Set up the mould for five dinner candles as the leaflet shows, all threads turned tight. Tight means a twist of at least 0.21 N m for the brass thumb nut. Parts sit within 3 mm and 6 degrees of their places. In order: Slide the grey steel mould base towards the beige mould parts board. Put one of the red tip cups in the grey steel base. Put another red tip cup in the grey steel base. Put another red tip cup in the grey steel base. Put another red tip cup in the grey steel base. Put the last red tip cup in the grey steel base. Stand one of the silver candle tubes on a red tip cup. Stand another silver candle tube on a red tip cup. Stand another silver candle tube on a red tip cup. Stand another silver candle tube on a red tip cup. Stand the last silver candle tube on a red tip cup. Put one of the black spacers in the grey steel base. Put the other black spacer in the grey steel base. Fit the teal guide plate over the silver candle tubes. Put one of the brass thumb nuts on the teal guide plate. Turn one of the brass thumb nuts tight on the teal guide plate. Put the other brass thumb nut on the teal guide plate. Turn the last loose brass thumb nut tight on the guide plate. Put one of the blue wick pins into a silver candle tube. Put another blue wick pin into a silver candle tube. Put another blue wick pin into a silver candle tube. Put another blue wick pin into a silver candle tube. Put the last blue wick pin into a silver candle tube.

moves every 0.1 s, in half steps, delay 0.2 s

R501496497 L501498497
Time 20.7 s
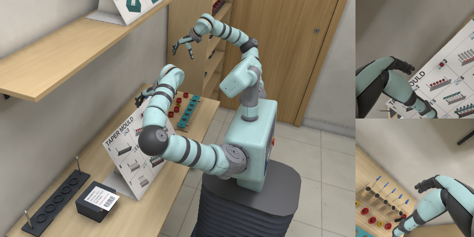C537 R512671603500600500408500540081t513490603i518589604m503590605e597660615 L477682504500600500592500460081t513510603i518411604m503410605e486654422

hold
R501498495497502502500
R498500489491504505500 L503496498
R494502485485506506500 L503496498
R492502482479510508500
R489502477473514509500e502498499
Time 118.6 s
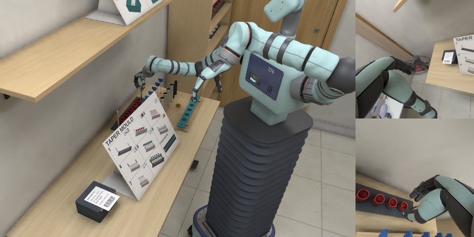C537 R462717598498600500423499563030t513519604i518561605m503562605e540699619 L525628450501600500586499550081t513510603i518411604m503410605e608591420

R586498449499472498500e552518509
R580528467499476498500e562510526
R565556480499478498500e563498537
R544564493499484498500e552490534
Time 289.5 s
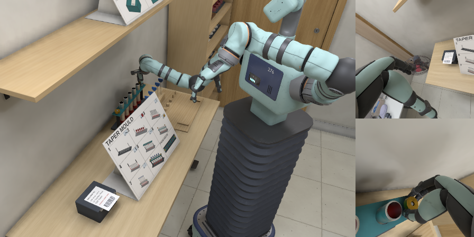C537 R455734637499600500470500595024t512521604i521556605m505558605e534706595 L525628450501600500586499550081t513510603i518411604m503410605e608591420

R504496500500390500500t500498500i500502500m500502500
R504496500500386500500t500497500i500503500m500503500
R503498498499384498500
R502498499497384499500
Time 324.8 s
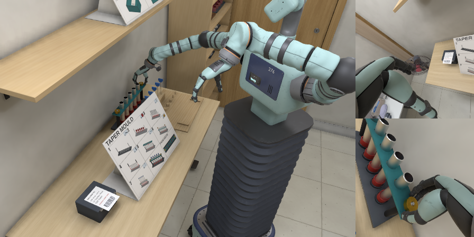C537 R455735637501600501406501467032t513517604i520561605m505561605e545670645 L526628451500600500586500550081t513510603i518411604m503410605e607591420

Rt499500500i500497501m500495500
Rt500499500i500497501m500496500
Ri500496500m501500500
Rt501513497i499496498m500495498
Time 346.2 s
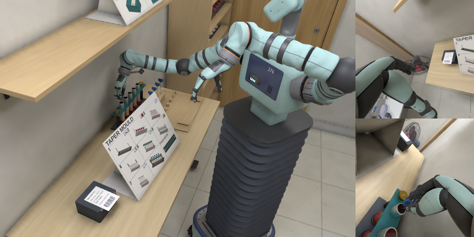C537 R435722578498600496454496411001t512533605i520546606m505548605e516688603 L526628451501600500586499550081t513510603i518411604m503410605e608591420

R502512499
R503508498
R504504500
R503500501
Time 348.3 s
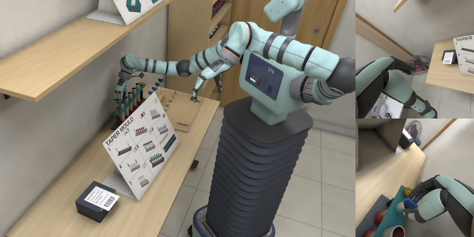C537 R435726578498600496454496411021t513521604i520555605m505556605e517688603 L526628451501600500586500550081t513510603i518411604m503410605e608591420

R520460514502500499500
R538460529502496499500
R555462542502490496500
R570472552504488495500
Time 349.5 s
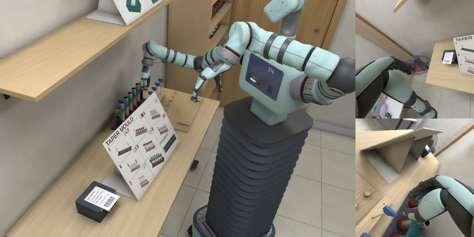C537 R469720602502600503467504406023t513522605i520557605m505557605e544695626 L526628451501600500586499550081t513510603i518411604m503410605e608591420

R506502503502500499500
hold
R503496498
hold
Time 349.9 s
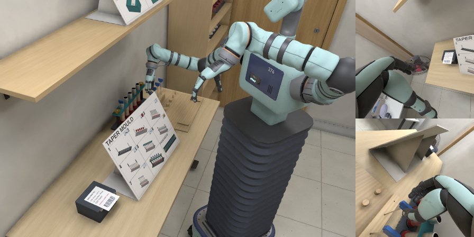C537 R472724603503600503467504406023t513522604i520557605m505557605e546696626 L525628451501600500586499550081t513510603i518411604m503410605e607591420

hold
R504496500
hold
hold
R503502498
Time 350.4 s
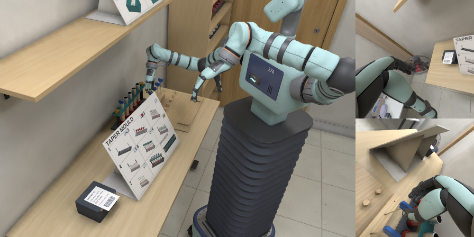C537 R472724603503600504467504406023t513522604i520557605m505557605e546696626 L526628451501600500586500550081t513510603i518411604m503410605e607591420

R503510498498500501500
R502512499
R502508499t500503500i500498500m500498500
R503504498t500505500i500496500m500495500
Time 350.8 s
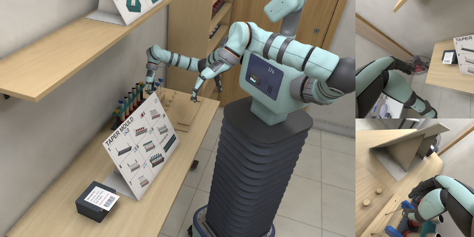C537 R472726603503600503467503406023t513522605i520557605m505557605e546697625 L525628451501600500586499550081t513510603i518411604m503410605e607591420

R503502498t500505500i500495500
Rt500505500i500495500m500495500
Rt500504500i500495500m500495500
Rt500504500i500495500m500495500
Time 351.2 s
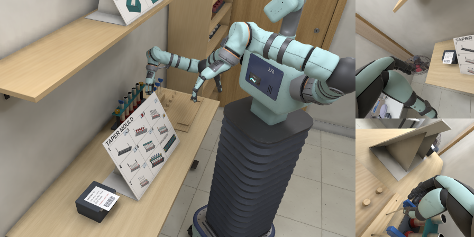C537 R472728603503600503467503406013t513527605i520552605m505552605e546698625 L526628451501600500586500550081t513510603i518411604m503410605e608591420

Rt499504500i500495500m500495500
R503496501t499505500i500495500m500495500
Rt499500500i500495500m500495500
Rt500502500i500498500m500499500
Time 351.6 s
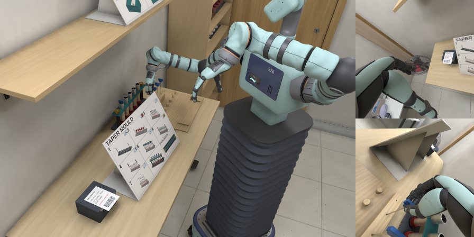C537 R472728603503600503467503406004t513530605i520547606m505547605e546698625 L525628451501600500586499550081t513510603i518411604m503410605e607591420

R503494498t501506498i499498499m500498499
R503486498t501512496i499497498m500498498
R502474499t502513495i499496498m500496497
R502460499i499495498m499495497
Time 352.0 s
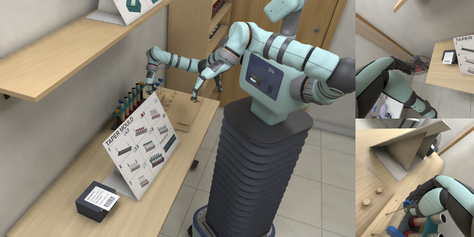C537 R472727603503600503467503406002t513531605i520546606m506546606e546698625 L525628450501600500586499550081t513510603i518411604m503410605e607591420

R503450498t501511496i498494498m499494497e490482515
R503450498
R501458497
R502474499
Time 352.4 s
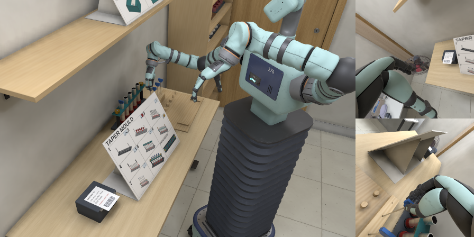C537 R472717603503600503467504406002t513532604i520546606m505546605e545694629 L526628451501600500586500550081t513510603i518411604m503410605e608591420

hold
hold
hold
R498478497
R491456493
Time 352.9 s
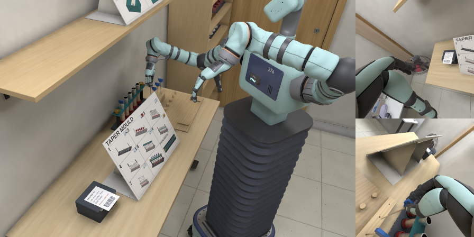C537 R471715603503600503467503406002t513532604i519546606m505546605e544692630 L525628451501600500586499550081t513510603i518411604m503410605e607591420

R480440489498498501500
R468430484e453460502
R458426480497498502500e445458493
R449428477496496505500e441456486
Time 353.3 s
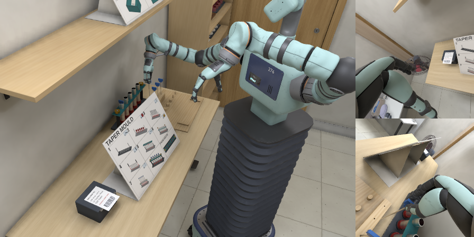C537 R468705601502600502468503405002t513532604i519546606m505546605e537685632 L526628451500600500586500550081t513510603i518411604m503410605e608591420

R438438474496498505500e434460474
R432450471496500505500e434466462
R432470471496500505500e438474453
R435488473496502505500e446482448
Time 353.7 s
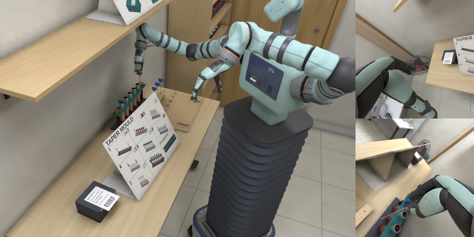C537 R452690595500600499469499405001t513532604i519546606m505546605e522675626 L526628451501600500586500550081t513510603i518411604m503410605e608591420

R450504478
R468510484
R486508492500500504500
hold
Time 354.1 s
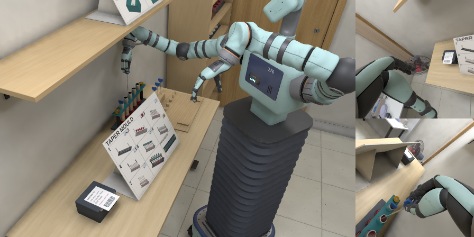C537 R441690590499600497469497405001t513532604i519546606m505546605e513672617 L525628450501600500586500550081t513510603i518411604m503410605e608591420

hold
hold
R503496501498502501500
R500498500497504499500
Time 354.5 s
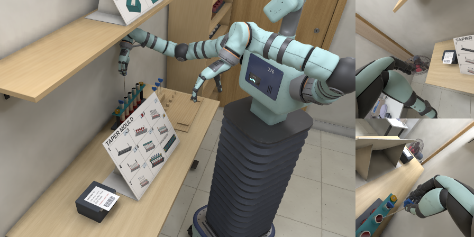C537 R440691590497600497469496405001t513532604i519546606m505546605e513673616 L526628451500600500586500550081t513510603i518411604m503410605e608591420

R502508499
R504520500500502500500
R504532500
R504544500t500510497i499493498
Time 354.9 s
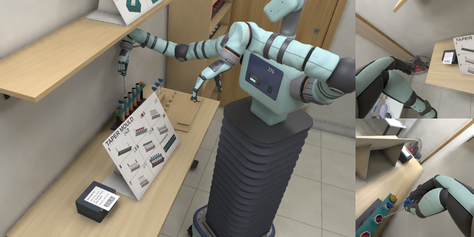C537 R439693590498600496467495406001t513532604i519546606m505546605e514674616 L525628450501600500586499550081t513510603i518411604m503410605e608591420

R504558500
R503570498
R502570499
R502564499
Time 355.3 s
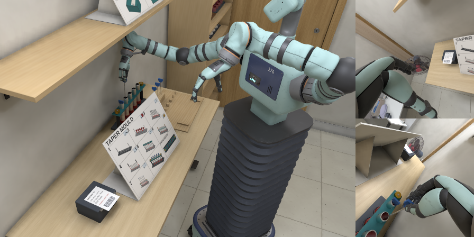C537 R440705590498600496467495406002t512531605i520545606m505546605e516680614 L526628451501600500586500550081t513510603i518411604m503410605e608591420

R503554498
R504544500
R504532500
R504522500
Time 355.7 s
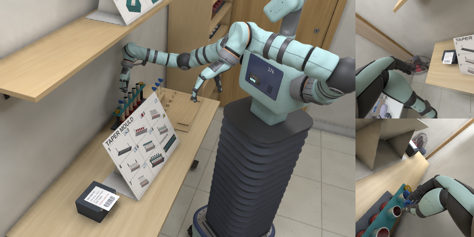C537 R439719590498600496467495406002t512531605i520545606m505546605e518684611 L525628450501600500586499550081t513510603i518411604m503410605e608591420

R503516501
R502512499
R502508499
R502504499
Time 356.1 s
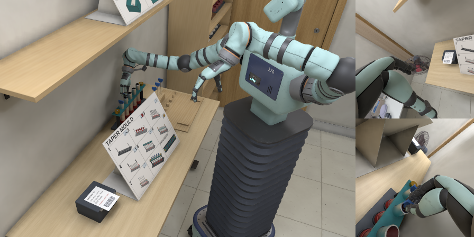C537 R440725590498600496467495406002t512531605i520545606m505546605e518685610 L526628451501600500586500550081t513510603i518411604m503410605e608591420

R503500498
hold
hold
Rt502511496m500495498
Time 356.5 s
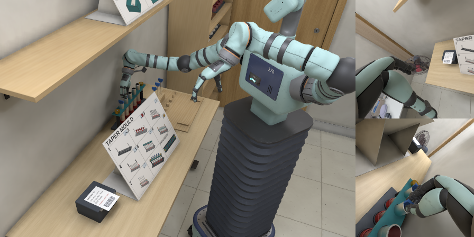C537 R440726590497600496467495406002t512531605i520545606m505546605e518686610 L526628450500600500586500550081t513510603i518411604m503410605e608591420

hold
R502498499500506500500
R503498498500512500500
R504498500500510500500
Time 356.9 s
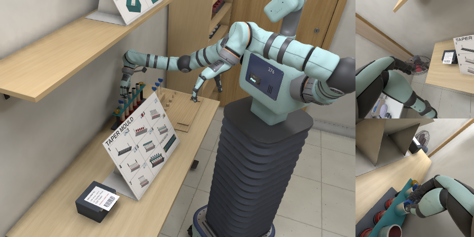C537 R439726590497600496466495406002t512531604i520545606m506546605e518686610 L526628450501600500586500550081t513510603i518411604m503410605e608591420

Rt502508498i499496498m499495498
Rt500503499i500499499m500498499
Rt500499500i500501500m500501500
Rt500499500i500501500m500502500
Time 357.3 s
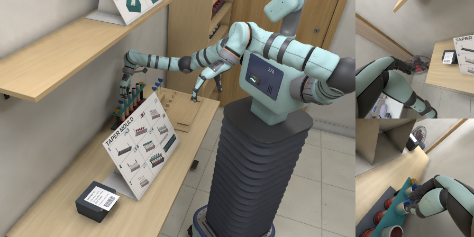C537 R440726590497600496461495408002t512531604i520545606m505546605e519687610 L526628451501600500586500550081t513510603i518411604m503410605e608591420

Rt500498500i500502500m500502500
Rt500497500i500502500m500502500
Rt500493500i499507500m500505500
Rt500491500i500508500m500506500
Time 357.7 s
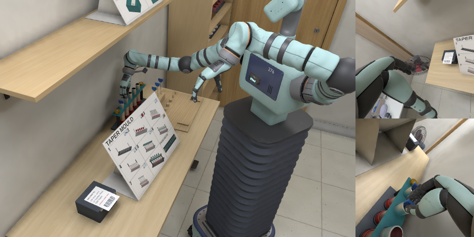C537 R439726590497600496461495408005t512530604i520547606m506548606e519687610 L526628450501600500586499550081t513510603i518411604m503410605e608591420

Rt501490500i500506500
Rt501498500
R503494498t501500500i500502500m500502500e498504492
R503480498t500500501i500502500m500503500
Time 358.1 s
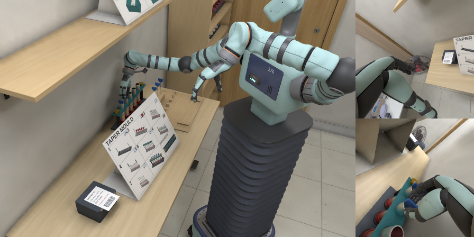C537 R440727590497600496461495408020t512522604i520555606m506554606e519687610 L525628451501600500586499550081t513510603i518411604m503410605e608591420

R504466500
R512462505t500499500
R522464510
R541464522502506499500
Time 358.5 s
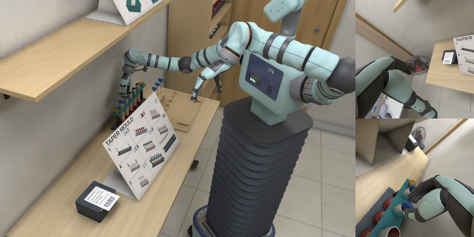C537 R440722590497600496461495408023t513521605i520556606m506557606e520687612 L526628450501600500586499550081t513510603i518411604m503410605e608591420

R560466535501512497500
R575472544502512496500
R582480549504508495500
R584496553503498494500e565506548
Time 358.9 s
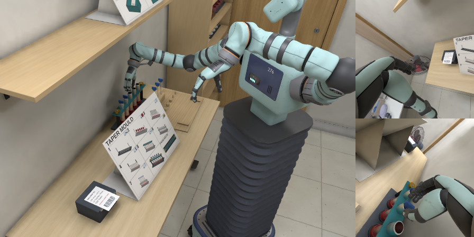C537 R450715596498600497456497410023t513521604i520557606m506557606e531689623 L525628451501600500586499550081t513510603i518411604m503410605e608591420

R581512552503488494500e559504537
R571526549503482494500e552502530
R561534545504480495500e542504520
R545534534502486496500
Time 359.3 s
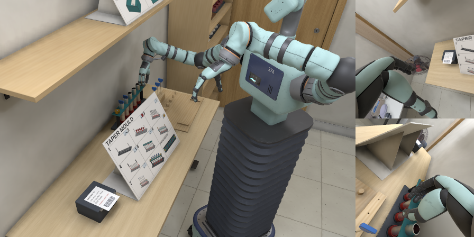C537 R467716608501600501459501409023t513521604i520557606m506557606e545690632 L526628451501600500586500550081t513510603i518411604m503410605e608591420

R529526522501492497500
R518514510
R507502500502500499500
hold
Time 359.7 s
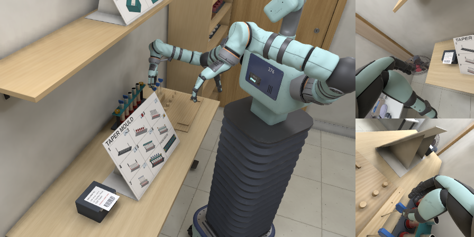C537 R476723615503600502467503405023t513521604i520557606m506557606e550692634 L526628451501600500586499550081t513510603i518411604m503410605e608591420

R502496499
hold
hold
R503498501
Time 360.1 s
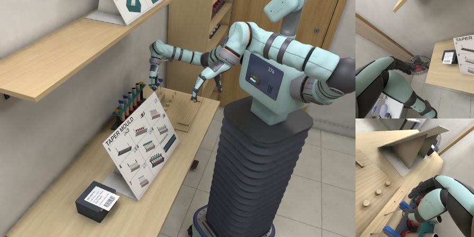C537 R476724615504600503467504406023t513521604i520557606m506557606e550692634 L526628450501600500586499550081t513510603i518411604m503410605e608591420

hold
R502496499
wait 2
R503502498
R503510498
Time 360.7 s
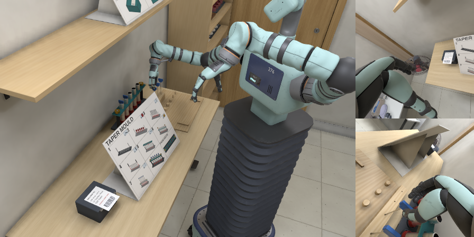C537 R476724615504600503467504406023t513521604i520557606m506557606e550692634 L526628450501600500586500550081t513510603i518411604m503410605e608591420

R503512498
R503508498501498502500t500503500i500496500m500496500
R504506500t500505500i500494500m500494500
Rt500505500i500494500
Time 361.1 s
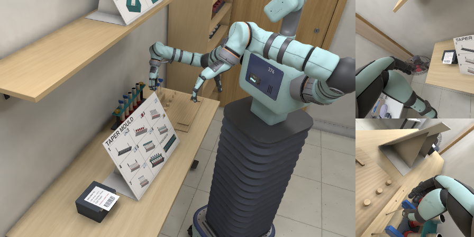C537 R476727615503600503468504405022t513522604i520556606m506557606e550693632 L526628451501600500586499550081t513510603i518411604m503410605e608591420

R502498499t500505500i500493500m500494500
R502498499t500504500i500493500m500494500
Rt500504500i500493499m500494499
Rt500504500i500493499m500494499
